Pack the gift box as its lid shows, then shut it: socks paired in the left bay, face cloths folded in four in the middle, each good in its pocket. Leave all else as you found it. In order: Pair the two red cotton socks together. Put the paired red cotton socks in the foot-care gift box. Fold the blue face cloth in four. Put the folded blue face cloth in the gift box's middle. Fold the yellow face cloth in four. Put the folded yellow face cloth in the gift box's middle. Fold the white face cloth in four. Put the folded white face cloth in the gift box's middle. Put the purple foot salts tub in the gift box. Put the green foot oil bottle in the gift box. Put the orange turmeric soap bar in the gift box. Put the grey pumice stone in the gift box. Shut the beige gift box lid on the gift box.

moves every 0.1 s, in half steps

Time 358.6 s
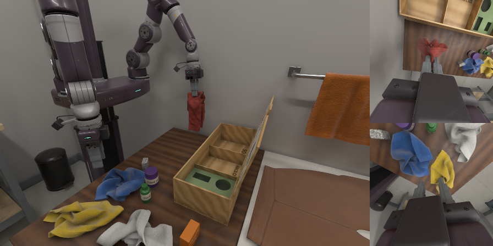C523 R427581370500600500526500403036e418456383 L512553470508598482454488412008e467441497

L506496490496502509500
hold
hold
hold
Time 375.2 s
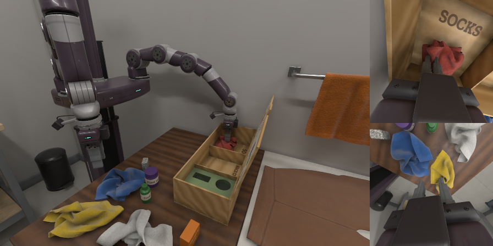C523 R427581370500600500526500403036e418456383 L556615465502600505466505406008e504514483

L500498504501500502517
L500496504
L500492504
L500488504
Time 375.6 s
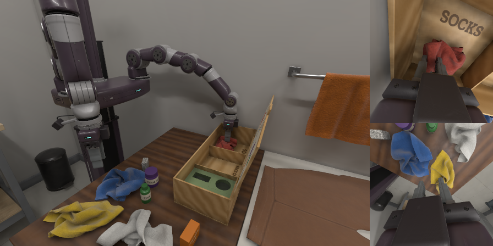C523 R427581370500600500526500403036e418456383 L556614466501600505466506406025e504514483

L501480506
L500474504
L499470503500500500503
L498464501
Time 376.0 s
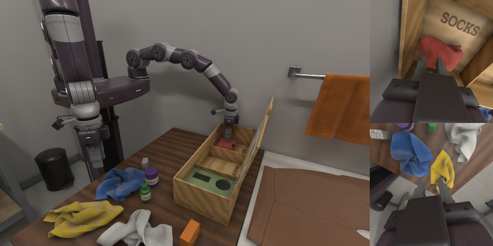C523 R427581370500600500526500403036e418456383 L556609466502600505466506406028e504510483

L499458498
L497454495
L499450489498500501504
L501442481496508497500
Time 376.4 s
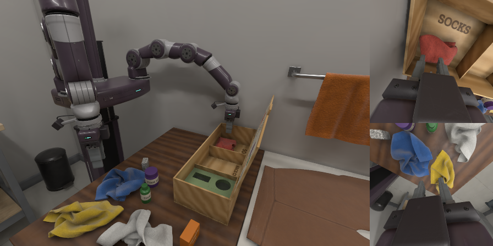C523 R427581370500600500526500403036e418456383 L557599464502600504466505406032e504502483

L506434472493514495508
L507434467491516496500
L506442465490514498506
L505454470494510501500
